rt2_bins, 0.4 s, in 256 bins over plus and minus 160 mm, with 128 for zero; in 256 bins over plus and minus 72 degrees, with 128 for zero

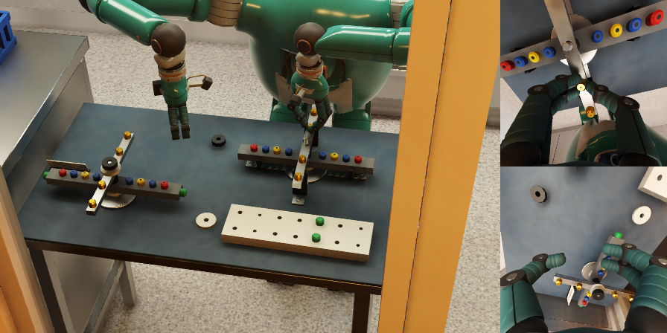R 459 -263 152, 0 0 -100, 94 34 0, 47, tips 0 -33 129, 12 32 131, -12 31 131. L 334 16 98, 1 0 -100, -34 -94 0, 6, tips 0 11 144, 12 -11 146, -12 -13 146. Base. Camera 1830 212 1303, -73 -17 -66, -19 98 -4

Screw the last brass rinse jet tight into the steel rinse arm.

0 128 128 128 128 128 128 159 128 128 128 128 128 128 128 128 128 127 129 128 129 127 50 255 128 127 127 128 128 127 128 129 127 128 128 128
